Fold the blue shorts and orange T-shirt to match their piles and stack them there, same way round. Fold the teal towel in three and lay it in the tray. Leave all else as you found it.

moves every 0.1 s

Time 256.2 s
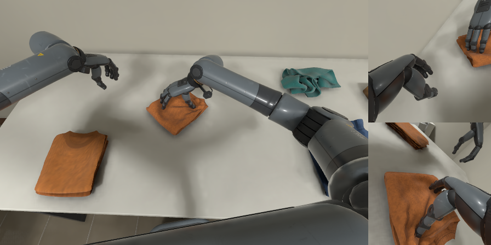C557 R494643370496600500400496506096t516483619i529606623m506607624r482607621e579587305 L429618380500600500454500411039t516481623i526425625m506425625r485425621e385560274 E491556

R501502500500506499500
hold
Rt500499500r500500499
R500502500499501500500
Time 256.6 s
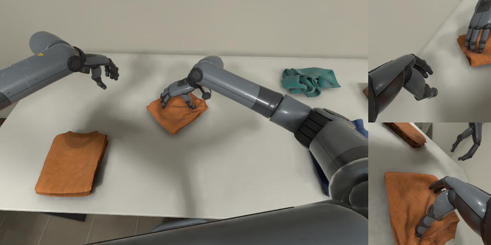C557 R494643370497600501401497511096t516483619i529606623m506607624r482607621e579587304 L429618380500600500454500411039t516481623i526425625m506425625r485425621e385560274 E491556

hold
Rt501500500m500500501
R501502500r500500501
Ri500499500
Ri500498500
Rt501500500i500497501
Ri500496501
Ri499495502
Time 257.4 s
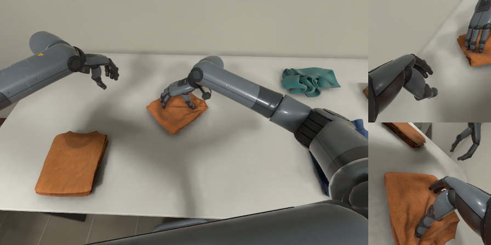C557 R494643370496600500401496512096t516482619i529604624m506607625r482607621e579588304 L429618380500600500454500411039t516481623i526425625m506425625r485425621e385560274 E491556

Ri499495501m500500499
Ri499495501
Ri500495501
R501502500500500499500i499495502m500501500
Ri499494501
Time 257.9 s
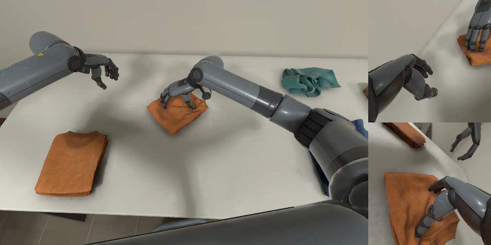C557 R494643370496600501401496512096t516482619i528599625m506607624r482607621e580588304 L429618380500600500454500411039t516481623i526425625m506425625r485425621e385560274 E491556

Ri500495501
hold
hold
Rt501500500
hold
hold
Rm500501501
hold
hold
Ri500498500
hold
hold
Rm500501499
hold
Ri500497501
hold
Ri500496501
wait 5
Ri500498500
hold
Rt500500501
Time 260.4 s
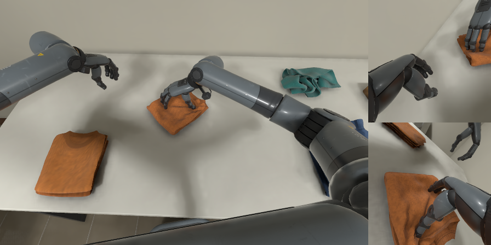C557 R494643370496600501401496512096t517482619i528596625m506607624r482607621e580587304 L429618380500600500454500411039t516481623i526425625m506425625r485425621e385560274 E491556

hold
Ri500497501
Rt500501500
Ri500496502m500501501
